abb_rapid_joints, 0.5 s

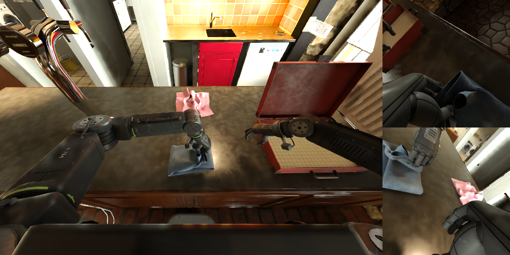R joints 48 79 -67 113 90 -42 -24, 446 -289 133, 0 0 -100, 64 77 0, 40, tips 12 13 104, 17 66 105, 3 66 105, -11 66 102, -23 68 92. L joints 68 19 -90 99 72 -68 -11, 412 -37 92, 0 32 -95, 1 95 32, 0, tips 17 -42 101, 21 -56 105, 3 -53 104, -10 -45 100, -23 -51 92. Torso joints 932. Base. Head 0 52. Camera 130 -2 635, 61 0 -79, 0 -100 0
T_ROB_R: MoveAbsJ [48.3,78.8,-66.6,113.2,90.3,-41.6,-23.9], vmax, fine, tool0;
T_ROB_R: g_MoveTo 40.1;
T_ROB_R: Set_thumb [12.4,13.2,104.3];
T_ROB_R: Set_index [17.5,66.0,105.0];
T_ROB_R: Set_middle [3.3,65.8,104.8];
T_ROB_R: Set_ring [-10.7,66.4,102.4];
T_ROB_R: Set_little [-23.2,67.5,92.0];
T_ROB_L: MoveAbsJ [68.3,19.0,-90.1,98.9,72.1,-67.9,-10.9], vmax, fine, tool0;
T_ROB_L: g_MoveTo 0.0;
T_ROB_L: Set_thumb [17.1,-42.2,100.6];
T_ROB_L: Set_index [20.6,-56.4,105.1];
T_ROB_L: Set_middle [2.7,-53.1,104.4];
T_ROB_L: Set_ring [-9.7,-44.7,100.3];
T_ROB_L: Set_little [-23.1,-51.4,91.9];
Set_torso [932.3];
Set_base [0.0,0.0,0.0];
Set_head [0.1,51.9];

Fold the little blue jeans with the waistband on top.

T_ROB_R: g_MoveTo 40.0;
T_ROB_R: Set_thumb [12.3,13.3,104.3];
T_ROB_R: Set_index [17.8,66.7,104.9];
T_ROB_R: Set_middle [3.3,65.7,104.7];
T_ROB_R: Set_ring [-10.7,66.6,102.4];
T_ROB_R: Set_little [-23.3,66.8,91.9];
T_ROB_L: MoveAbsJ [65.9,14.6,-92.8,92.5,69.7,-67.5,-12.4], vmax, fine, tool0;
T_ROB_L: Set_thumb [18.8,-69.9,80.3];
T_ROB_L: Set_index [16.8,-32.4,95.1];
T_ROB_L: Set_middle [4.0,-43.0,100.5];
T_ROB_L: Set_ring [-10.7,-47.3,100.9];
Set_base [0.1,0.0,0.0];
